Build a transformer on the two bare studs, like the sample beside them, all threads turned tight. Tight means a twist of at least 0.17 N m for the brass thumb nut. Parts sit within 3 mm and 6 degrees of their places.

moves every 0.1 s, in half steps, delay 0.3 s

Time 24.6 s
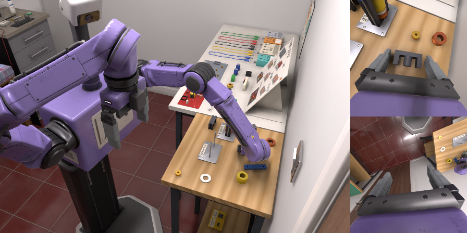C540 R472617377500600500552500586094e399601362 L580733472514569571598500480090e520638471

hold
hold
L500500500500500500460
L500500500500500500460
L500500500500500500460
L500500500500500500490
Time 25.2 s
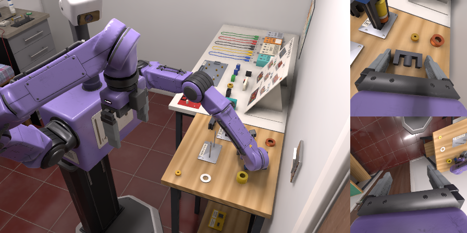C540 R472617377500600500552500586094e399601362 L580733472516561577598500479090e518645466

L500500500499500498490
L500494500496498499490
L498488501490498501500
L501482502478498505500
L499480503466500507500
L501480502454500508500
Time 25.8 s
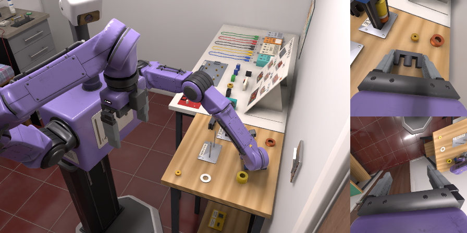C540 R472617377500600500552500586094e399601362 L580732472516562577598500480070e518644466

L498484501445500511500
L501486502439500513500
L500488500433500515500e524438629
L500492500429500514500
L499496498425500516500
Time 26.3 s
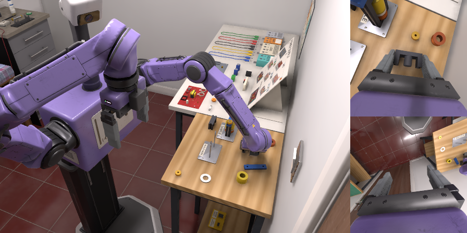C540 R472617377500600500552500586094e399601362 L580729473512583555598500480070e520631476

L497500499425500516500
L499502498423500516500
L499508498425500516500
L500510500428500517500
L498516501433500515500
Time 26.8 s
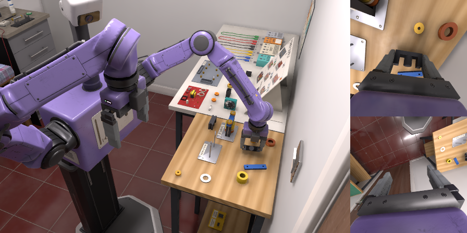C540 R472617377500600500552500586094e399601362 L580728472501600504598500480070e525622506

L500516500437500514500
L499518498445500511500
L500516500453500511500
L500516500468500506500
L501512502
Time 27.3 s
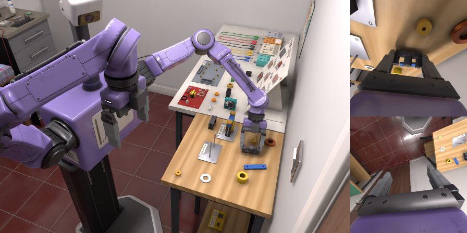C540 R472617377500600500552500586094e399601362 L580730472491591459598500480070e527636537

hold
L498502501
hold
hold
hold
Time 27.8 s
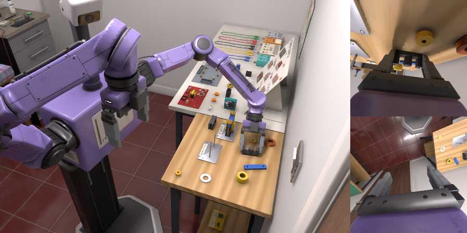C540 R472617377500600500552500586094e399601362 L580733472488579439598499480070e526647544

hold
L500502500500500500518
hold
hold
hold
L500498500503500501500
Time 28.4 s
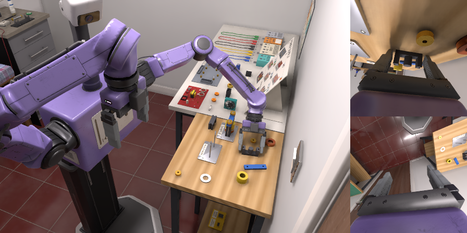C540 R472617377500600500552500586094e399601362 L580734472488579439598500480088e526647544

L500484500514500498500
L501466502530498495500
L501448502546488492500
L499440503554470493500
L499450503551446496500
L501464502540426500460
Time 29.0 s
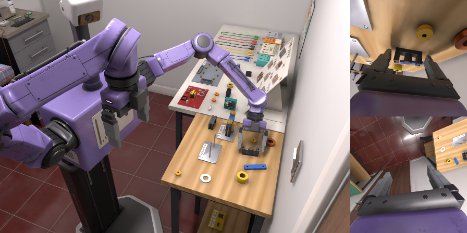C540 R472617377500600500552500586094e399601362 L580731472489584448598500480088e526643543

L500478500530414503460
L499484498523412505472
L499488498520410508500
L499490498518410511500
L499488496517408513500
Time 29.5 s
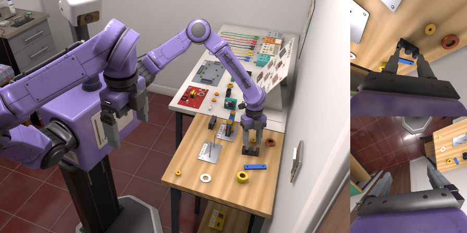C540 R472617377500600500552500586094e399601362 L580722472506597476596500526048e522620526

L499488496515410514500
L499490496511412515500
L499490496509416516500
L499492496507432515500e500510462
L501494497504450511500
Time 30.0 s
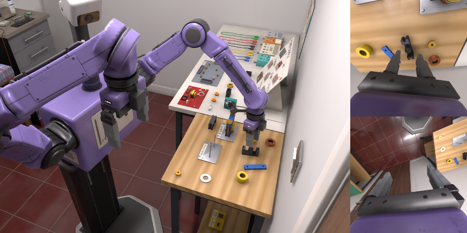C540 R472617377500600500552500586094e399601362 L580719471507600495558500581043e517612504

L500496500502472506500
L500500500
hold
hold
hold
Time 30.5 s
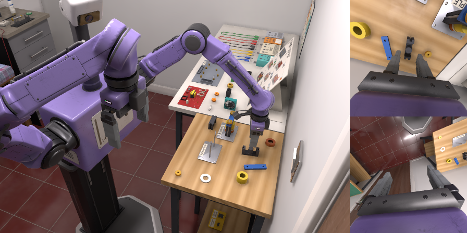C540 R472617377500600500552500586094e399601362 L580718471500600500520500598043e517613496

L500516500
L500534500
L499552503
L500560500
L500558500
L500548500
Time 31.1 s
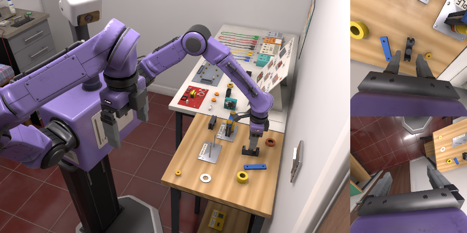C540 R472617377500600500552500586094e399601362 L580720471500600500520500598043e518614495

L500530500
hold
hold
hold
L500498500500500500460
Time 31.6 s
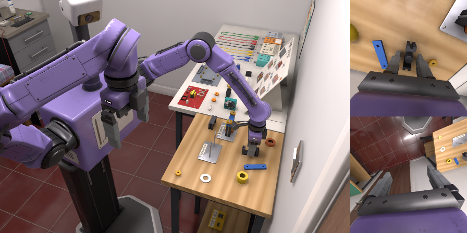C540 R472617377500600500552500586094e399601362 L580732471500600500520500598043e521620493

L500500500500500500460
L500500500500500500460
L498500501500500500480
L498496501
L496480501500508500500
L494456500500518500500
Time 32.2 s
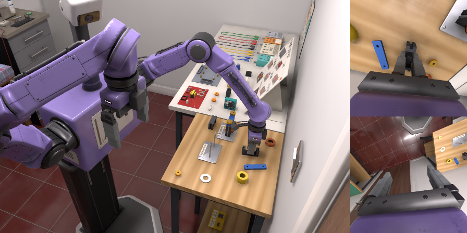C540 R472617377500600500552500586094e399601362 L580732471500600500520500598020e522620493

L487420500500532500500
L482394502500542500500
L471378501500558500500
L459382503501572502500
L444404501501590502500
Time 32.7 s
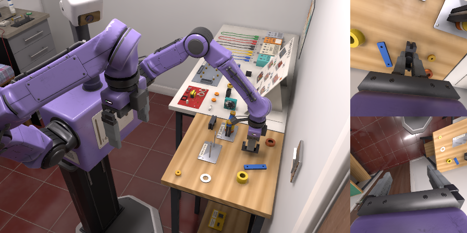C540 R472617377500600500552500586094e399601362 L578724471500600500531500595020e519616495

L432430503501602502500
L421458502500610500500
L417476503500610500500
L415488504500612500500e478488576
L415496502501610502500e485496576
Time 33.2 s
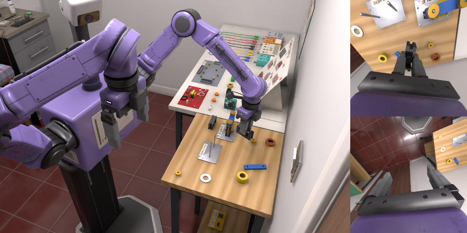C540 R472617377500600500552500586094e399601362 L568703471500600500580500560020e509603507

L408504502501602502500e485502572
L404512503501588502500
L415516502500560500500
L433516500500532500500
L460514500
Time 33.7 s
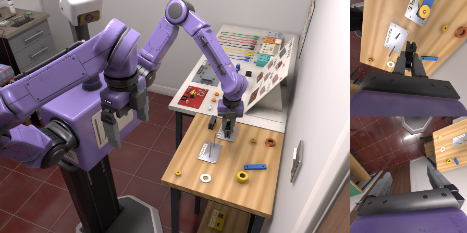C540 R472617377500600500552500586094e399601362 L549701472500600500599500483020e503600523

L481512500
L496508501
hold
hold
hold
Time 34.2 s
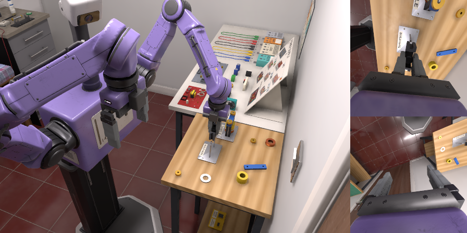C540 R472617377500600500552500586094e399601362 L538704472500600500593500464020e500599528

hold
hold
L498500501
L498504501
L498506501
L498508501
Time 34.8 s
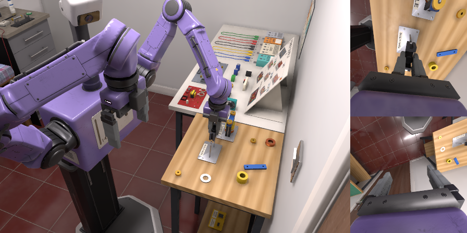C540 R472617377500600500552500586094e399601362 L538705472500600500593500464020e500599528

L500508500500502500500
L500508500
L500508500
L500506500
L498504501
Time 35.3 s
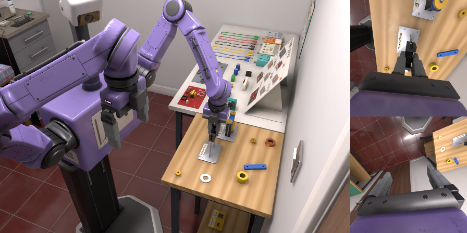C540 R472617377500600500552500586094e399601362 L538706472500600500593500464020e501600527

hold
hold
hold
L500514500
L500532500
L500554500
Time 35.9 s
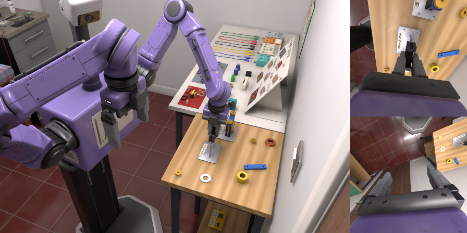C540 R472617377500600500552500586094e399601362 L538708472500600500593500463020e501600527

L500566500
L500574500
L500574500
L498566501
L498552501
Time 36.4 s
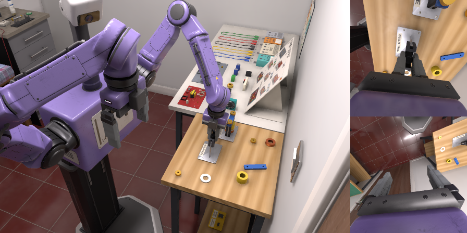C540 R472617377500600500552500586094e399601362 L538715472500600500593500463020e506602523

L500534500
L500520500
hold
hold
hold
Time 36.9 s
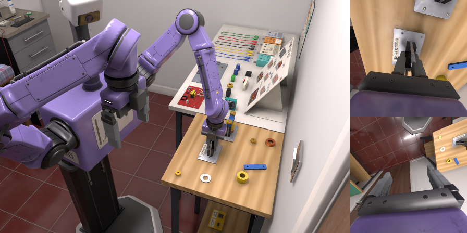C540 R472617377500600500552500586094e399601362 L538729472500600500593500463020e512606515

L498500501500500500511
hold
hold
L500500500
L500496500
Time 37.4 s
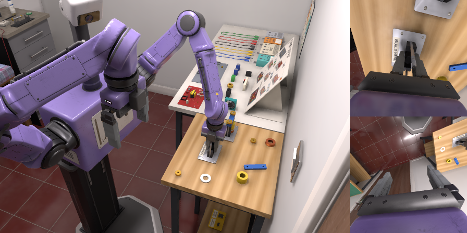C540 R472617377500600500552500586094e399601362 L538730472500600500593500463031e513607514

L500480500
L500458500
L502426499
L504402501500500500534e456472560
L518398505
L536408507
